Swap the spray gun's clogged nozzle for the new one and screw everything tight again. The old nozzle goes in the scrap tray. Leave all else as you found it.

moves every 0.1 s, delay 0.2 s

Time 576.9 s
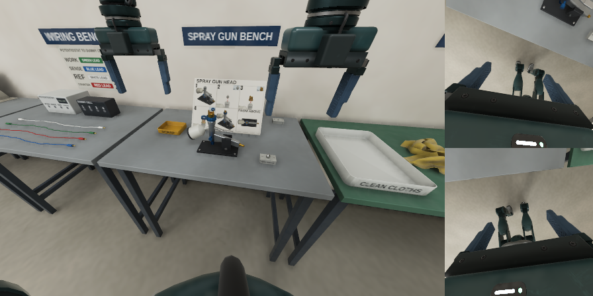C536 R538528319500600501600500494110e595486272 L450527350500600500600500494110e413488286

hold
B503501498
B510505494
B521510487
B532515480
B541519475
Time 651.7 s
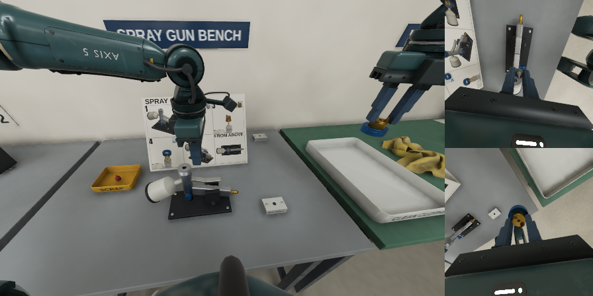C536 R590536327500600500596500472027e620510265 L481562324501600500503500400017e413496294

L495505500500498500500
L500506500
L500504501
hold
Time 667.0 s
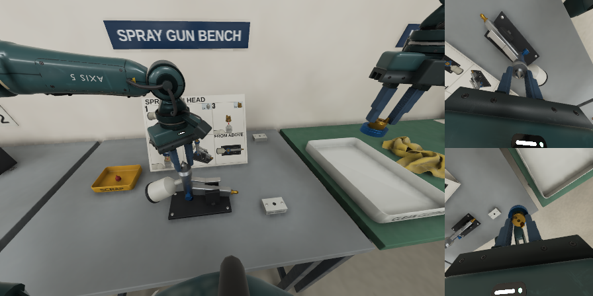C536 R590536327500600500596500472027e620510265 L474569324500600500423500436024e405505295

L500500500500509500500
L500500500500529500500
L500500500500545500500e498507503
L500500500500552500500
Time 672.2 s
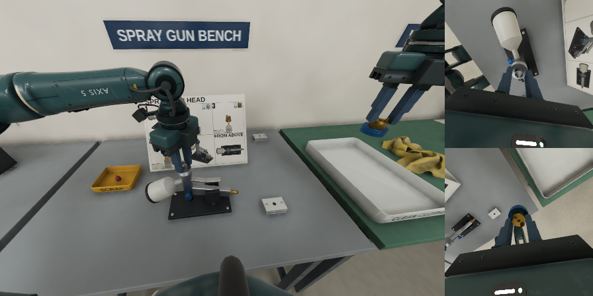C536 R590536327500600500596500472027e620510265 L474569324500600499537501593027e402519300

L500500500500449499500e501492497
L500501500500449499500
L500500500500449500500
L500500500500448500500e502490497
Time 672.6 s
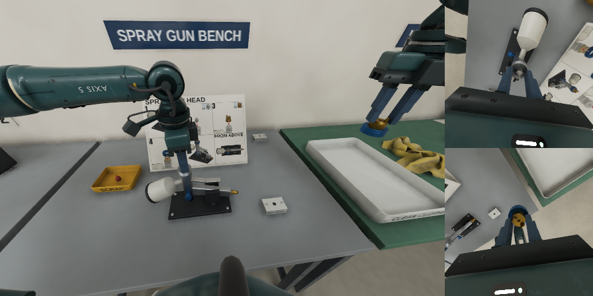C536 R590536327500600500596500472027e620510265 L474569324500600500462500593027e403515299

L500499500500448500500
L500499500500449500500
L500500500500449500500
L500500500500457500500
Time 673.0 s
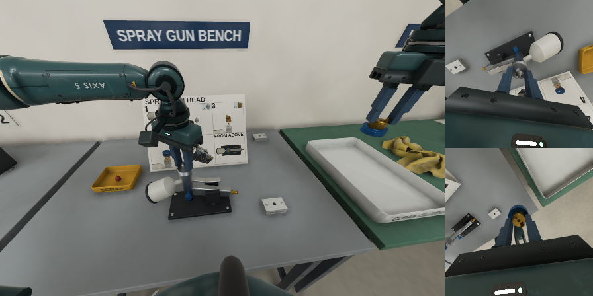C536 R590536327500600500596500472027e620510265 L474569324500600500409500541027e403511298

L500500500500476500500e502493497
hold
hold
L500500500500500500474
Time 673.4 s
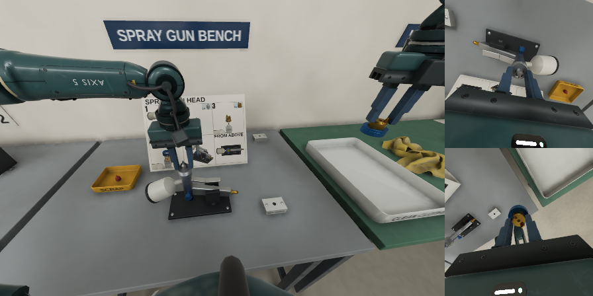C536 R590536327500600500596500472027e620510265 L474569324500600500401500484027e404508297

hold
hold
hold
L501500500500508500500
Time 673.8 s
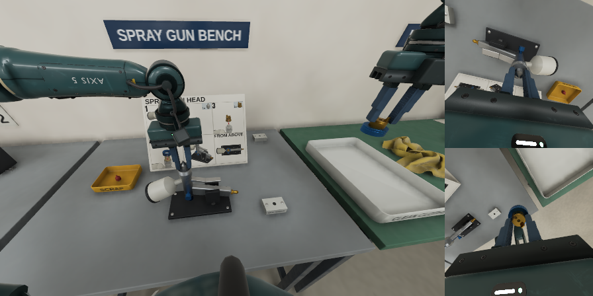C536 R590536327500600500596500472027e620510265 L473569324500600500402500482017e404508296

L501500500500528500500
L501500500500544500500
L501500500500550500500
L501500500500551500500
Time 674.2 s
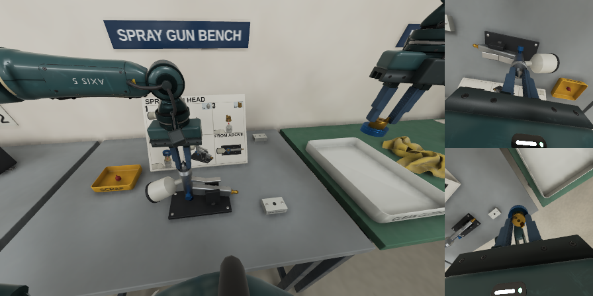C536 R590536327500600500596500472027e620510265 L474569324500600500400500500016e404509297

L501500500500552500500e499507503
L501500500500552500500
L500500500500552500500
L500500500500552500500
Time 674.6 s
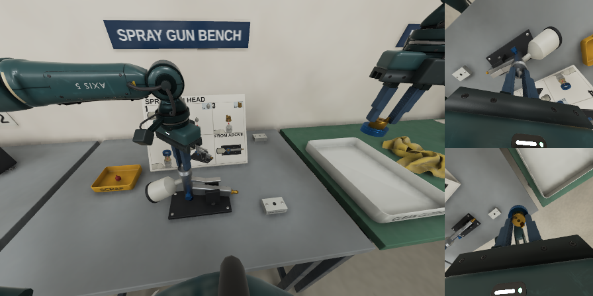C536 R590536327500600500596500472027e620510265 L474569324500600500426500568016e403513298

L500500500500551500500e500506502
L500500500500551500500
L500500500500551500500
L500500500500551500500
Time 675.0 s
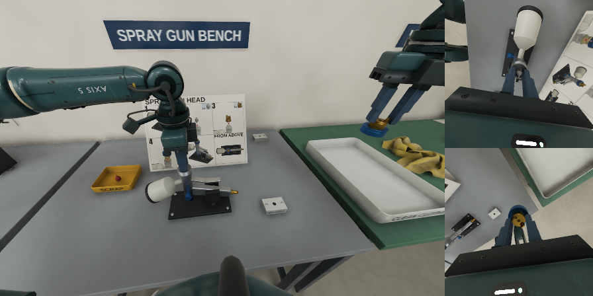C536 R590536327500600500596500472027e620510265 L474569324500600500493500600016e402516299

L500500500500551500500e500506502
L500500500500551500500
L500500500500550500500
L500500500500549500500
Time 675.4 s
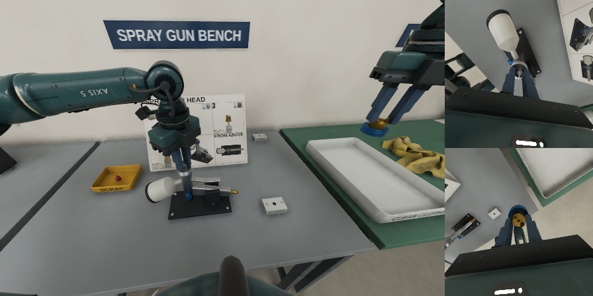C536 R590536327500600500596500472027e620510265 L474569324500600500564500577016e402520300

L500500500500545500500e500504501
L500500500500540500500
L500500500500535500500
L500500500500531500500
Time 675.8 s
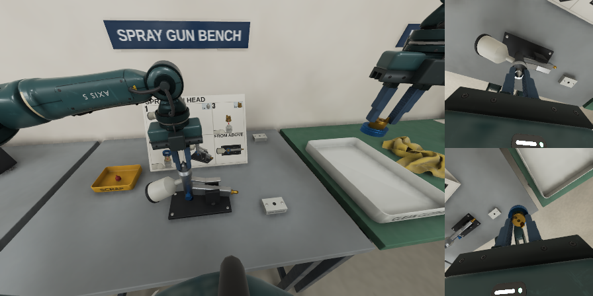C536 R590536327500600500596500472027e620510265 L474569324500600500599500517016e402522301

L501501500500526500500
L501501500500522500500
L501500500500519500500
L500500500500516500500
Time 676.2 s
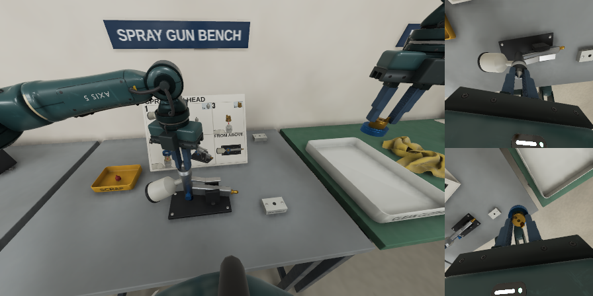C536 R590536327500600500596500472027e620510265 L473569324500600500596500471016e402524302

L500500500500513500500e500499500
L500500500500510500500
hold
hold
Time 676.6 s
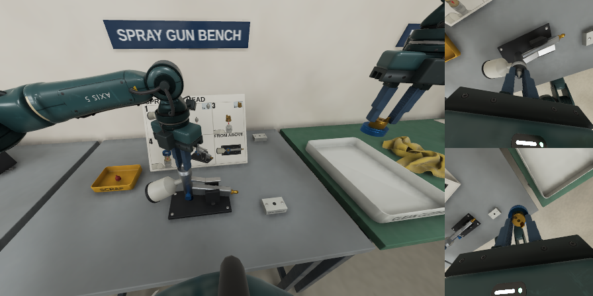C536 R590536327500600500596500472027e620510265 L473569324500600500586500449017e402525302

hold
R491500500500497500500 L500500500500501500518
R480502500500493500500 L500499500
R466504499500489500500 L500492500
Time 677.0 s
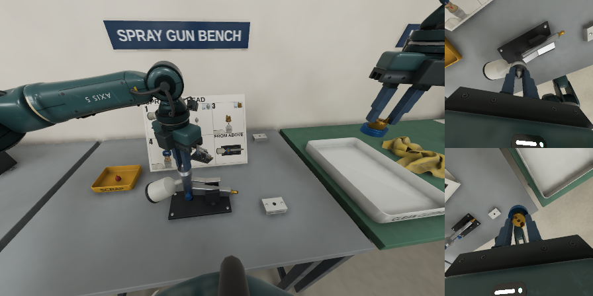C536 R590536327500600500596500472027e620510265 L473569324500600500584500446016e402525302

R455505498500485500500 L499484499500499500507
R449505498500482500500e484491517 L491475497500496500500
R447505499500482500500e480490519 L480472494500493500509
R446505499500482501500e478491521 L468479490500488500500
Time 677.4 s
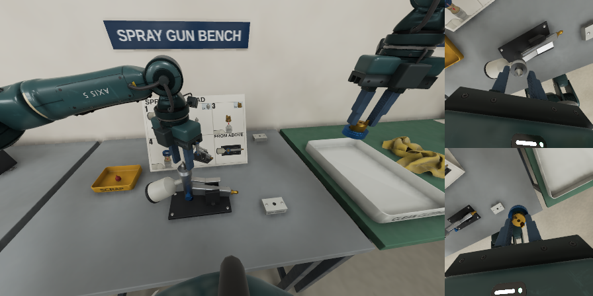C536 R576538327500600500599500487027e616508269 L473566324500600500584500446039e403524302

R446506498500481501500e475492523 L460489487500484500509
R446506499500482500500e473492523 L456494486500483500500
R446506499500482500500e469493523 L455495486499483500509
R446505499500482501500e467494523 L455494486499483500500
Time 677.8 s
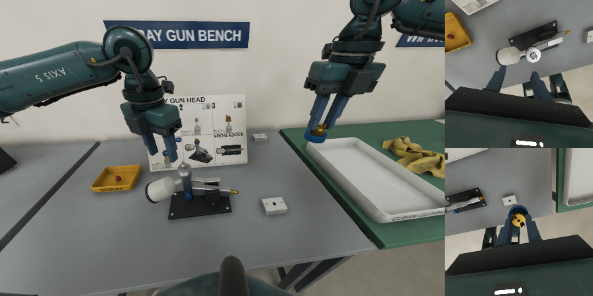C536 R553540327500600500599500515027e607504278 L461557320500600500592500460056e393521294

R447505499500481501500e465496522 L455494486500482500509
R447505499500481500500e462497521 L455494486500482501500
R447506499500482500500e460499520 L456494486500483501509
R446506499500482501500e458499518 L457494487499483500500
